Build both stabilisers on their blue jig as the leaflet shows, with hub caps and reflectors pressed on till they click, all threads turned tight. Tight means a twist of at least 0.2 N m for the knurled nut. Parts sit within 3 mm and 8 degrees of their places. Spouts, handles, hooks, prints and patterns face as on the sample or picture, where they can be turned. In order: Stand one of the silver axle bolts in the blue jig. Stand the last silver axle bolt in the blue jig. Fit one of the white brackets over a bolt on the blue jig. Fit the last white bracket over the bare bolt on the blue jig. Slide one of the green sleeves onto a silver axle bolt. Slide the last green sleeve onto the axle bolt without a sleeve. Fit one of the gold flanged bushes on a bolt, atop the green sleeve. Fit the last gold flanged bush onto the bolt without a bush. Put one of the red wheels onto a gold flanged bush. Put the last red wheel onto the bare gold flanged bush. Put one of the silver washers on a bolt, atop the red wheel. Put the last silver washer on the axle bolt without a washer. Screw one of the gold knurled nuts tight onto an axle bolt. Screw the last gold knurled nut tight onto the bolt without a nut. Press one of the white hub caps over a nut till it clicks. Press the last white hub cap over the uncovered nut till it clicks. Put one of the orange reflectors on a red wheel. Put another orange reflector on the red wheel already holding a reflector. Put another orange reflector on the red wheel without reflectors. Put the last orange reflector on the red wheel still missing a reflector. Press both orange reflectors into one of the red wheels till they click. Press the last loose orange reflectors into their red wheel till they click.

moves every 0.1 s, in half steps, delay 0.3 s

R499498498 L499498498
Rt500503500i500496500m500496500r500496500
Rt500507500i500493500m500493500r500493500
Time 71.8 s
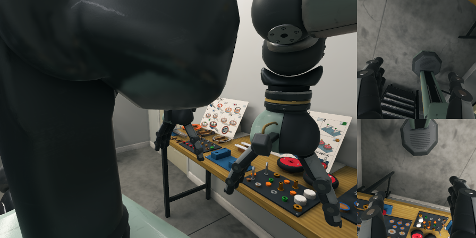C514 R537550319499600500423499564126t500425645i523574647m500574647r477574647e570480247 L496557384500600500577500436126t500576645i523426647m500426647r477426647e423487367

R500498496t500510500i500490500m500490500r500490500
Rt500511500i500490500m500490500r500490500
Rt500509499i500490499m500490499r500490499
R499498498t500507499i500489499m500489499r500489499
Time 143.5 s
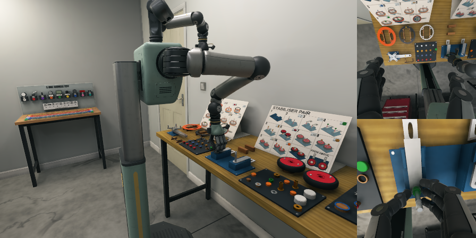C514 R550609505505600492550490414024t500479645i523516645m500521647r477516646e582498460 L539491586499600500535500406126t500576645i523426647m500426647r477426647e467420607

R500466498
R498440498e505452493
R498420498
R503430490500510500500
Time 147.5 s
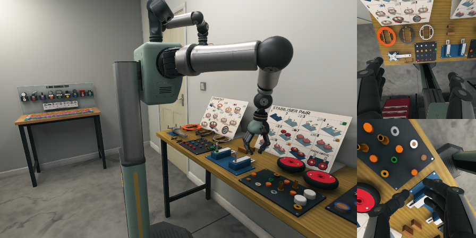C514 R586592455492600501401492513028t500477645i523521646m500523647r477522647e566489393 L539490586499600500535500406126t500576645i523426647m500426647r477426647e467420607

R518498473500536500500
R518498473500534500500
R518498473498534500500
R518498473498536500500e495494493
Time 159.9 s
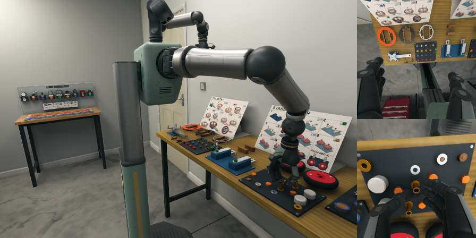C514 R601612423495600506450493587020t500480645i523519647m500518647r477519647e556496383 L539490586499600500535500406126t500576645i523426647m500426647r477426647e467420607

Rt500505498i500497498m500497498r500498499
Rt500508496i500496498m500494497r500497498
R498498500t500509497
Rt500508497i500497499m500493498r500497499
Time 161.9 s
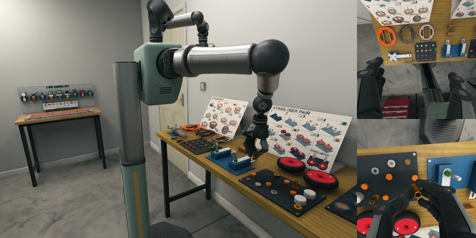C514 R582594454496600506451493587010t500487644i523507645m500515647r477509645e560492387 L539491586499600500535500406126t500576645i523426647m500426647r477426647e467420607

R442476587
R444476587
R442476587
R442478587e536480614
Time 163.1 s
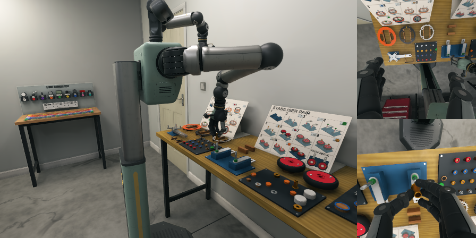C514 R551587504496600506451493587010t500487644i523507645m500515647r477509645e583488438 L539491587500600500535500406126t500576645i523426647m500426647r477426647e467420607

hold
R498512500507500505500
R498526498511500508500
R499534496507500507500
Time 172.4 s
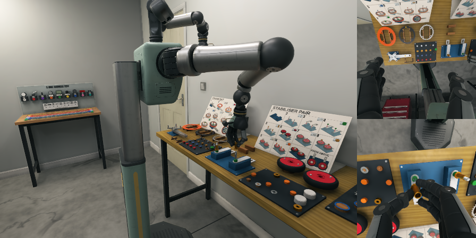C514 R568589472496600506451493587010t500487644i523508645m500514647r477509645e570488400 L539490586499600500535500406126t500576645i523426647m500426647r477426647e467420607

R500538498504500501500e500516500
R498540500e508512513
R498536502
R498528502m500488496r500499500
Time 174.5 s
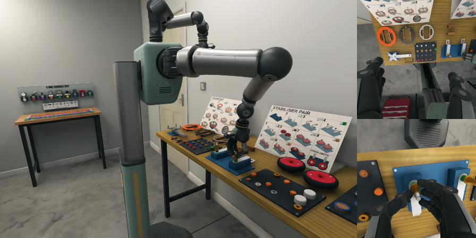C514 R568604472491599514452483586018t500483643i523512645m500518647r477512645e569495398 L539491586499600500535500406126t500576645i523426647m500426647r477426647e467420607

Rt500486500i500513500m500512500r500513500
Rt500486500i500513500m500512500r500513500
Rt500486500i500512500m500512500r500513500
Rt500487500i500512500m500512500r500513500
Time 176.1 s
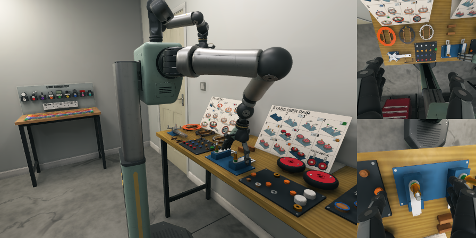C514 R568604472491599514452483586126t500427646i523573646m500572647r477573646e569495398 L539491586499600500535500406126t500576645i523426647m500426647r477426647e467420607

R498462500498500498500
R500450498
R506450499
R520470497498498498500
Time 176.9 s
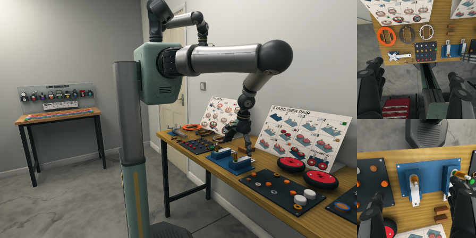C514 R571593472492599513451485586126t500424645i523574647m500574647r477574647e568491396 L539490586500600500535500406126t500576645i523426647m500426647r477426647e467420607

R534504497498498498500e512494514
R534504497498498498500
R534502497498498498500
R534504497498498498500
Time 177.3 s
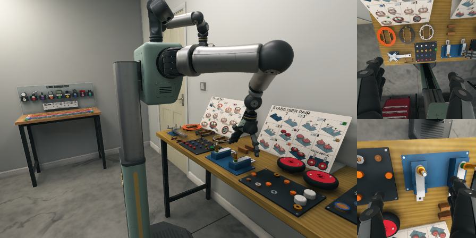C514 R579594471492599511450487585126t500424645i523574647m500574647r477574647e569491398 L539491586499600500535500406126t500576645i523426647m500426647r477426647e467420607

R534504497498496498500
R534504495
R534504495498498498500
R534504497
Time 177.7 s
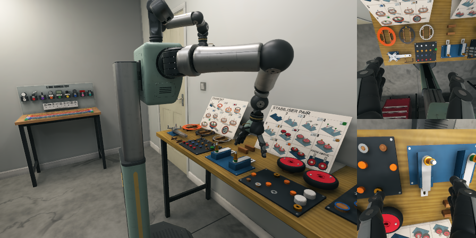C514 R587595470493599509448488585126t500424645i523574647m500574647r477574647e571490401 L539490586500600500535500406126t500576645i523426647m500426647r477426647e467420607

R534504497498498498500
R536502497497498496500
R534502497
R534504497498498498500
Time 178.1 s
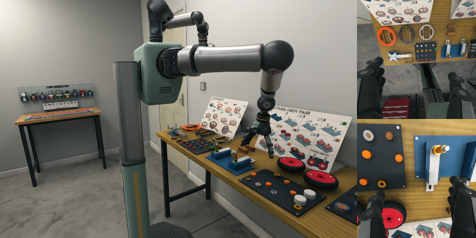C514 R595597469493599508446490584126t500424645i523574647m500574647r477574647e573490404 L539491586499600500535500406126t500576645i523426647m500426647r477426647e467420607

R534504497498498498500e512496525
R534504497e513494522
R534502497500498498500
R534502497498496498500
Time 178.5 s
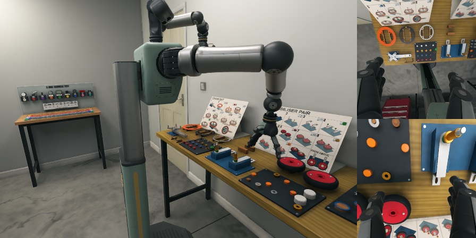C514 R603598469494600506445492583126t500424645i523574647m500574647r477574647e574490407 L539491586499600500535500406126t500576645i523426647m500426647r477426647e467420607

R536502497
R534504497497498496500
R534504497
R534504497
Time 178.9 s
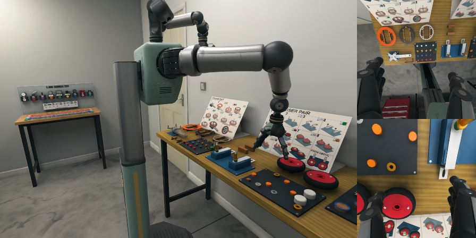C514 R611599468495600505443493582126t500424645i523574647m500574647r477574647e576490412 L539491586499600500535500406126t500576645i523426647m500426647r477426647e467420607

R534504497498498498500
R534502497
R534502497498498498500
R534504495498498498500
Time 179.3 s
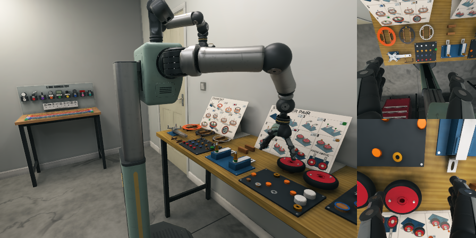C514 R619600467496600504442495582126t500424645i523574647m500574647r477574647e578491416 L539491586499600500535500406126t500576645i523426647m500426647r477426647e467420607

R534504497497498496500
R534504497
R532504495500498498500
R524508497498498498500
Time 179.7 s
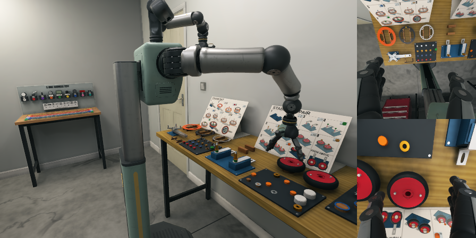C514 R627601466497600502441497581126t500424645i523574647m500574647r477574647e580492422 L539491586499600500535500406126t500576645i523426647m500426647r477426647e467420607

R514512498498498498500
R506510499
R502504500
hold
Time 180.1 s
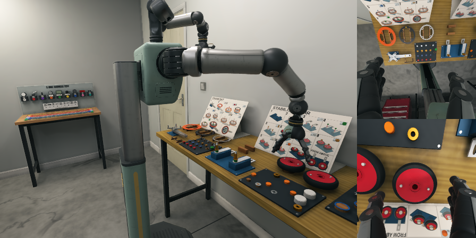C514 R634603465498600500440499580126t500424645i523574647m500574647r477574647e581493428 L539491586499600500535500406126t500576645i523426647m500426647r477426647e467420607

hold
R496500501
R496514501500500498500
R496530501
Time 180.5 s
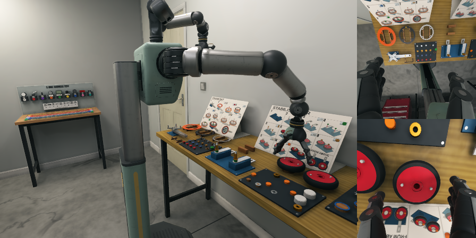C514 R636605466499600500439499579126t500424645i523574647m500574647r477574647e582495430 L539491586499600500535500406126t500576645i523426647m500426647r477426647e467420607

R498542500
R498544500t500503500i500498500m500498500r500498500
R498532500t500506500i500495500m500494500r500494500
R498514498t500507500i500492500m500491500r500491500
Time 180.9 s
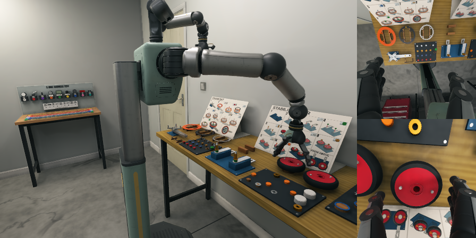C514 R635609466499600500439500579126t500424645i523574647m500574647r477574647e582497430 L539490586499600500535500406126t500576645i523426647m500426647r477426647e467420607

Ri500496500m500496500r500496500
Rt500504500i500496500m500496500r500496500
Rt500499500i500496500m500502500r500497500
Rt500504502i500498501m500497501r500498501
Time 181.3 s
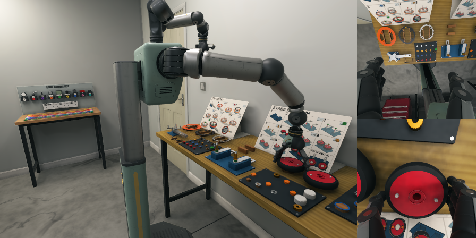C514 R636615466499600500439500579119t500430645i523567647m500567647r477567647e582501433 L539491586499600500535500406126t500576645i523426647m500426647r477426647e467420607

Rt500516504i500494502m500491502r500493502
Rt500528505i500488503m500485503r500488503
Rt500529504i500485503m500483503r500486502
Rt500529503i500484502m500482503r500486502
Rt500528502m500481503
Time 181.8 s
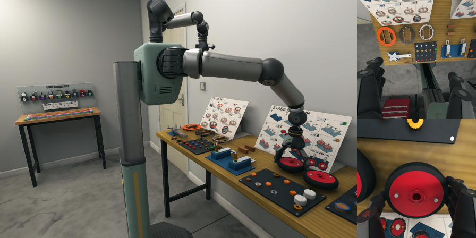C514 R636615465500600500439500579117t500432646i523565648m500567647r477564648e582501433 L539490586499600500535500406126t500576645i523426647m500426647r477426647e467420607

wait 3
R496494501
R496484501
R496474501
R486468504e499478490
R471464510e500474484
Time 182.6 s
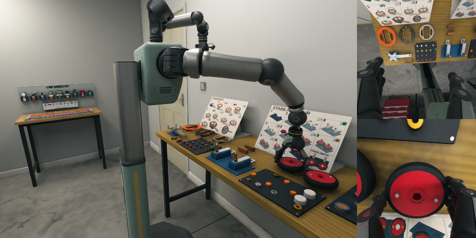C514 R635615466499600500439500579114t500434646i523564648m500566647r477563648e582501432 L539491586499600500535500406126t500576645i523426647m500426647r477426647e467420607

R443466524500498500500e494472473
R420470536
R407474540500498500500
R405474540500496500500
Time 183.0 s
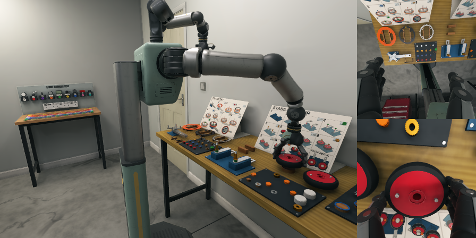C514 R633609467500600500439500579114t500434646i523564648m500566647r477563648e581497429 L539491586499600500535500406126t500576645i523426647m500426647r477426647e467420607

R405474540
R405474542500498502500
R403474542500498502500e503490506
R405474542500496502500e504486514
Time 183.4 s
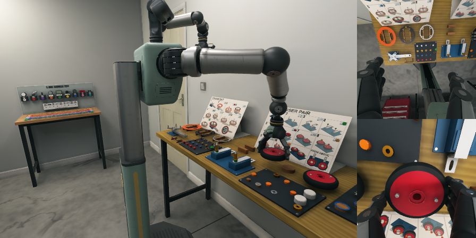C514 R614604475500600500438500578114t500434646i523564648m500566647r477563648e580492421 L539490586499600500535500406126t500576645i523426647m500426647r477426647e467420607

R405476540
R405476540500498500500
R405474540500496500500
R405474540
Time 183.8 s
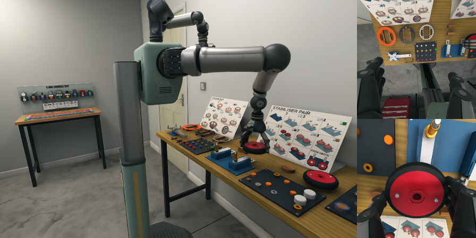C514 R594598485500600500436500577114t500434646i523564648m500566647r477563648e580490421 L539490586499600500535500406126t500576645i523426647m500426647r477426647e467420607

R405476540500498502500
R405476542500496502500
R409480539e510490571 Le504500499
R418486534498498500500e507474578
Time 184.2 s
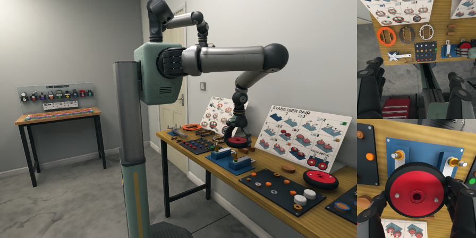C514 R573593494500600501434500576114t500434646i523564648m500566647r477563648e582489428 L539491586499600500535500406126t500576645i523426647m500426647r477426647e467420607

R445502522e504480558
R473518508
R492518501
R498508498
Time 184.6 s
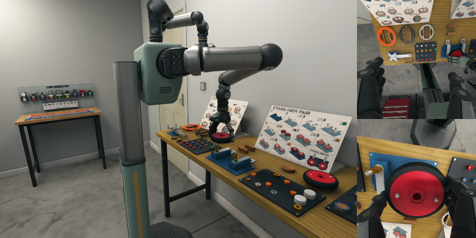C514 R554589503500600500433499574114t500434646i523564648m500566647r477563648e583487443 L539491586499600500535500406126t500576645i523426647m500426647r477426647e467420607

hold
R498498498
hold
hold
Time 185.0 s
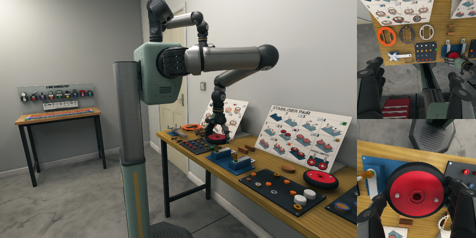C514 R551593504499600500433500574114t500434646i523564648m500566647r477563648e583488447 L539491586499600500535500406126t500576645i523426647m500426647r477426647e467420607

hold
hold
R499500496
hold
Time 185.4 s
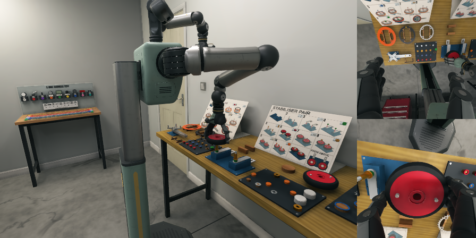C514 R551593504499600500433500574114t500434646i523564648m500566647r477563648e583488447 L539491586500600500535500406126t500576645i523426647m500426647r477426647e467420607

hold
hold
R498510500502498500500
R496522503
R496528503
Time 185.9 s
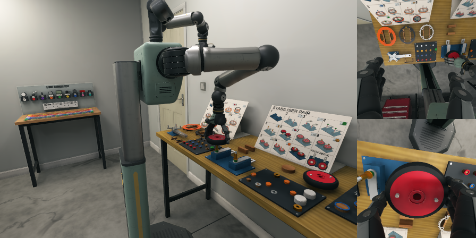C514 R551593504499600500433499574114t500434646i523564648m500566647r477563648e583488447 L539491586499600500535500406126t500576645i523426647m500426647r477426647e467420607

R498528500t500527503m500480503r500486502
R500528498
R498528498
R498524498
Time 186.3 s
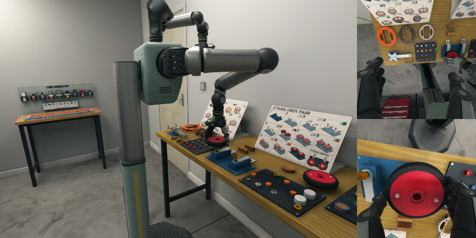C514 R550597505499600501432499573114t500434646i523564648m500566647r477563648e583492447 L539491586499600500535500406126t500576645i523426647m500426647r477426647e467420607

R498520498
R498510498
hold
hold
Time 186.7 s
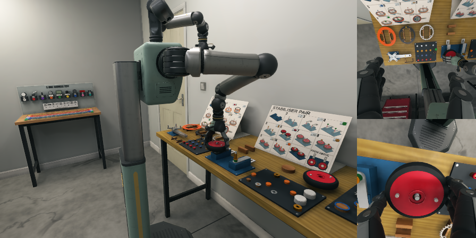C514 R551603504499600501432499573114t500434646i523564648m500566647r477563648e583496448 L539491586499600500535500406126t500576645i523426647m500426647r477426647e467420607

Rt500520503i500489502m500485503r500490502
Rt500507502i500496501m500495501r500497501
Rt500499500i500501500m500501500r500501500
hold
Ri500501500m500501500r500501500
Rt500500501i500501500r500501500
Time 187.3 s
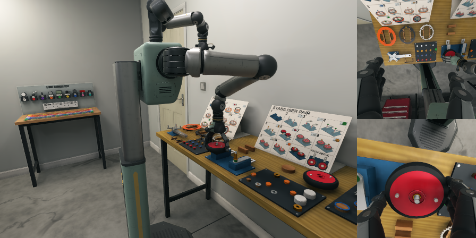C514 R550605504499600501432499573117t500433646i523564648m500567647r477563648e583497448 L539491586499600500535500406126t500576645i523426647m500426647r477426647e467420607

Rt500498500i500503500m500503500r500503500
Rt500493500i500507500m500506500r500507500
Rt500492499r500507499
Rt500495499i500505499r500505499
Rr500503499
R498484498
R500466498e502474498
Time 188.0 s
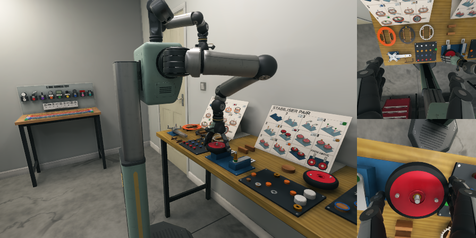C514 R551605504499600501432499573126t500424645i523573647m500574646r477572647e583497448 L539491586499600500535500406126t500576645i523426647m500426647r477426647e467420607

R507448491e502458486
R518436483e500450470
R542450466500504500500
R565484446500506500500
R581502434500506500500
